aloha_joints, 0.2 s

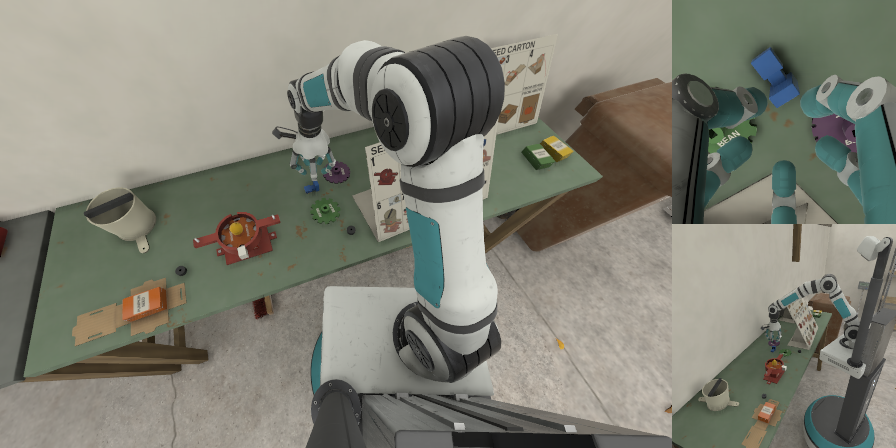R joints -28 28 97 0 54 94, 552 268 957, 1 1 -100, 41 -91 0, 47, tips 0 -32 147, 30 -10 146, 19 25 146, -19 26 147, -30 -10 146. Torso joints 653. Base. Camera 9 190 1581, 48 1 -88, 2 -100 0
[-0.496, 0.491, 1.697, 0.005, 0.934, 1.645, 0.30, 0.000, -0.032, 0.147, 0.030, -0.010, 0.146, 0.019, 0.025, 0.146, -0.019, 0.026, 0.147, -0.030, -0.010, 0.146, 0.653, 0.000, 0.000, 0.000]

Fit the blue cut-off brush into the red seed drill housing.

[-0.494, 0.521, 1.696, 0.000, 0.918, 1.663, 0.30, 0.000, -0.032, 0.147, 0.030, -0.010, 0.146, 0.019, 0.025, 0.146, -0.019, 0.026, 0.147, -0.031, -0.009, 0.147, 0.653, 0.000, 0.000, 0.000]
